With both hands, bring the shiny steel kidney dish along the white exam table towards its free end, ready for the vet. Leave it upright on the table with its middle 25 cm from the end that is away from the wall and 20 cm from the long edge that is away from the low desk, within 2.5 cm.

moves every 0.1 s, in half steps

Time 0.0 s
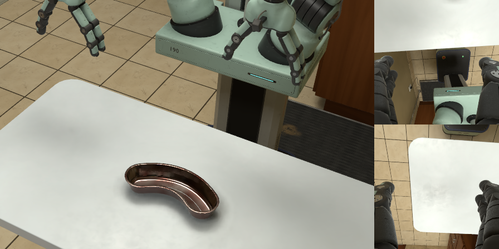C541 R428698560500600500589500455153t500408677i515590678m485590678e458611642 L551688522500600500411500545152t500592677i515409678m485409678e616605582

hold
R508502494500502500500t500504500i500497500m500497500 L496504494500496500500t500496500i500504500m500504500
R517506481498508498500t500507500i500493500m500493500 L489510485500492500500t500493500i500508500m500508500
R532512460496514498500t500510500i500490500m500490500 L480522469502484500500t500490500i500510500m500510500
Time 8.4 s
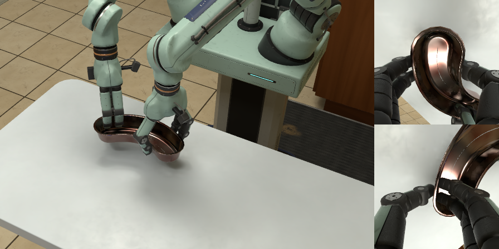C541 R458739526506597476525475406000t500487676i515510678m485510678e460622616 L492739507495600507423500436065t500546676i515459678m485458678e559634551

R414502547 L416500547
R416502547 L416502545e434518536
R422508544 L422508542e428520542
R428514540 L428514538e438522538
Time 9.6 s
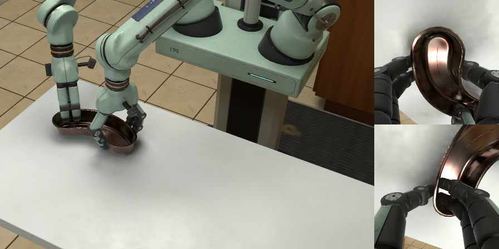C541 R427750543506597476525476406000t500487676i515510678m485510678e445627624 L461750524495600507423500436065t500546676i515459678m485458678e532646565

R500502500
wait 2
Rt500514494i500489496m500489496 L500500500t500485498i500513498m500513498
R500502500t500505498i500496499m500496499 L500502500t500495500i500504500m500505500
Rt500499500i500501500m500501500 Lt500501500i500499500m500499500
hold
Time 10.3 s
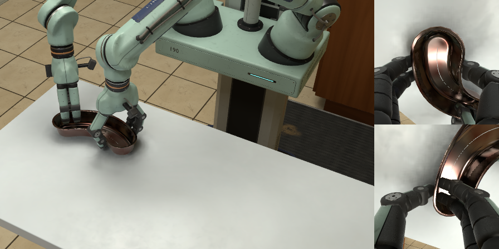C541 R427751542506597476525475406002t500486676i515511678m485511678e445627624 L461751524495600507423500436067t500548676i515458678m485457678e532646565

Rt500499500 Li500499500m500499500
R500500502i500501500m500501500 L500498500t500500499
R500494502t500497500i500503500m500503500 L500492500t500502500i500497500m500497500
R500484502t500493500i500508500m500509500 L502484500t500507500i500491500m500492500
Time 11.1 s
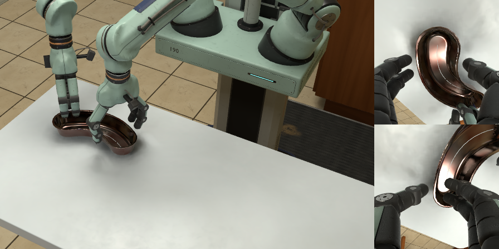C541 R426743544506597476524476406032t500471677i515525678m485526678e447623628 L461743523494600506423500436097t500562676i515443678m485441678e534642566

R493434518t500489500i500512500m500511500 L514434503t500509500i500488500m500490500
R491432523t500489500i500512500m500512500 L520432503t500508500i500490500m500491500
R489438525t500489500i500512500m500512500 L524436503t500504500
R487446525t500489500i500512500m500512500 L524446503
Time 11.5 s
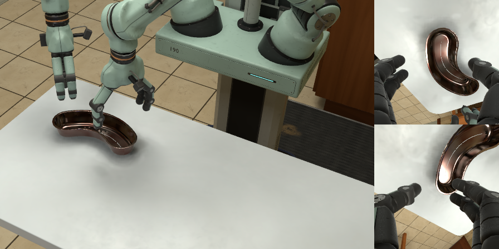C541 R424729549506597476525475406059t500458677i515540678m485539678e449617637 L465729524494600506423499436118t500572676i515431678m485431678e540635569

R489458523t500488500i500512500m500512500 L522458503
R491468519t500488500i500512500m500512500 L518468503
R493480512t500488500i500511500m500512500 L514480501
R494488508i500508500 L510488501
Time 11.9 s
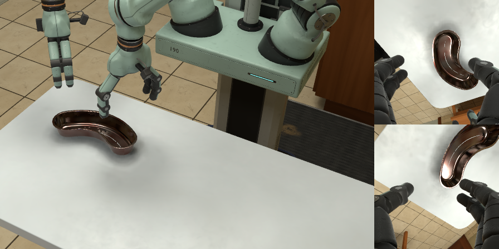C541 R422721553506597476525475406088t500443677i515554678m485554678e451615642 L469721525494600506423499436119t500572677i515430678m485430678e544630570

Rt500497500
R500498500
hold
hold
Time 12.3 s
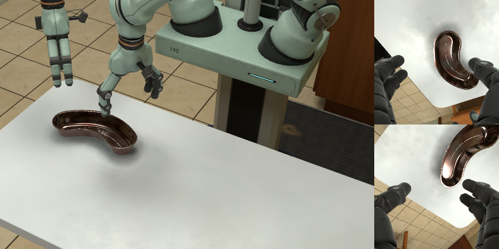C541 R422721553506597476525476406096t500440677i515558678m485558678e451615642 L470721525494600506423500436119t500572677i515430678m485430678e544630570

hold
hold
hold
hold
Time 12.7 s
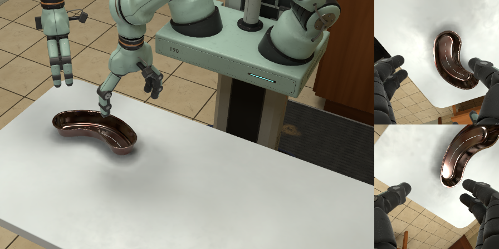C541 R422721553506597476525476406096t500440677i515558678m485558678e451615642 L470721525494600507423500436119t500572677i515430678m485430678e544630570

hold
hold
hold
hold
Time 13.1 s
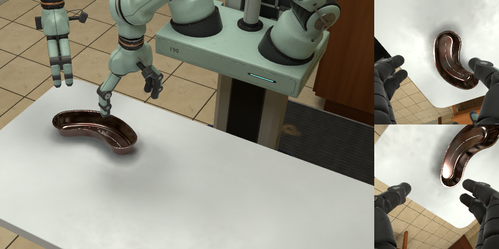C541 R422721553506597476525476406096t500440677i515558678m485558678e451615642 L470721525494600507423500436119t500572677i515430678m485430678e544630570

done
